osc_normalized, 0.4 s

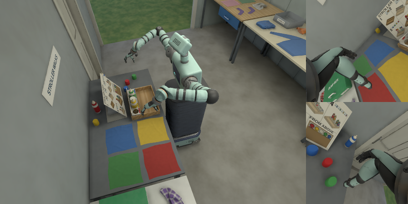R 455 -421 252, 0 0 -100, 95 -30 -1, 73, tips 13 -4 104, 18 82 105, 4 82 105. L 413 379 397, 0 0 -100, -100 0 0, 81, tips 13 10 103, 18 -89 104, 3 -90 105. Base. Camera 497 1088 1356, -10 -63 -77, -97 24 -7

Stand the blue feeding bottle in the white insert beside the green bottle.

[-0.097, -0.461, -0.003, 0.001, -0.001, -0.226, -0.81, 0.000, 0.000, 0.000, 0.000, 0.000, 0.000, 0.000, 0.000, 0.000, 0.000, 0.000, 0.000, 0.000, 0.000, 0.000, -1.00, 0.000, 0.000, 0.000, 0.000, 0.000, 0.000, 0.000, 0.000, 0.000, 0.000, 0.000, 0.000]
